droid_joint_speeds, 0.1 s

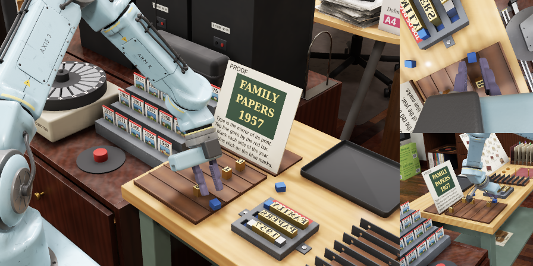R joints -37 59 -41 110 -6 40 99, 510 -37 42, -15 -55 -82, -97 26 0, 23. Torso joints 505. Base. Camera -195 -706 769, 60 61 -53, 71 -70 -1

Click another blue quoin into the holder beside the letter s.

[0.03, 0.06, 0.03, -0.02, 0.03, -0.05, 0.02, 0.69, 0.000, 0.000, 0.000, 0.00]
